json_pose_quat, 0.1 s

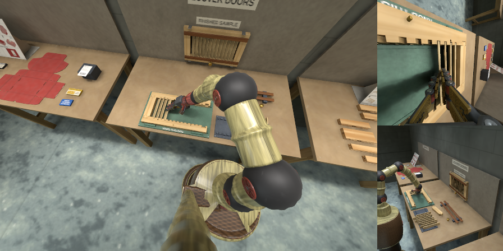R 492 437 44, 0 71 -70, 0 70 71, 5. Base. Head 11 66. Camera 36 207 846, 40 7 -91, 19 -98 0
{"arm": {"position": [0.492, 0.437, 0.044], "rotation": [0.001, -0.001, 0.922, 0.388], "gripper": 0.005}, "base": [0.000, 0.000, 0.000], "head": [0.187, 1.150]}

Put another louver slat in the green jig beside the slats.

{"arm": {"position": [0.492, 0.441, 0.039], "rotation": [-0.002, -0.001, 0.922, 0.386], "gripper": 0.000}}
